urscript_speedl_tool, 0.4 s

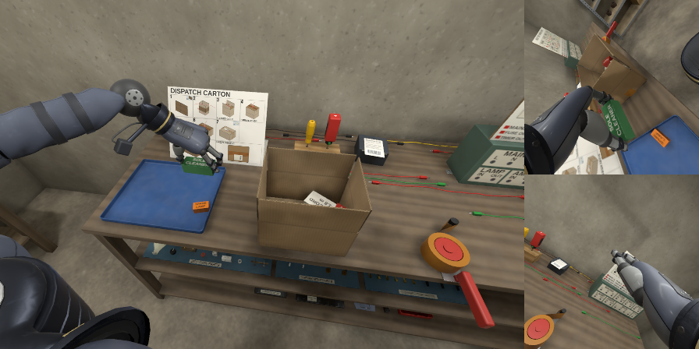R 591 269 205, 11 85 52, 16 -53 83, 30, tips 56 104 74, 27 144 97, 4 153 102, -18 145 97, -40 123 85. L -170 425 459, -2 96 26, -98 -7 16, 83, tips 15 3 125, 23 -97 127, 6 -93 125, -10 -42 56, -22 -42 51. Base. Head 23 46. Camera 695, 0 71 70, 100 0 0

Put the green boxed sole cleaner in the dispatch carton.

speedl(in_tool([0.000, 0.000, 0.000, 0.00, 0.00, 0.00]), a=5) # right
rq_move(176) # right
set_thumb([0.000, 0.000, 0.000]) # right
set_index([0.000, 0.000, 0.000]) # right
set_middle([0.000, 0.000, 0.000]) # right
set_ring([0.000, 0.000, 0.000]) # right
set_little([0.000, 0.000, 0.000]) # right
speedl(in_tool([-0.079, -0.227, -0.065, 0.04, -0.01, 0.10]), a=5) # left
rq_move(75) # left
set_thumb([-0.002, 0.001, -0.002]) # left
set_index([0.002, -0.001, 0.001]) # left
set_middle([0.000, 0.000, 0.000]) # left
set_ring([0.000, 0.000, 0.000]) # left
set_little([0.000, 0.000, 0.000]) # left
set_base([0.000, 0.000, 0.000])
set_head([0.00, 0.00])
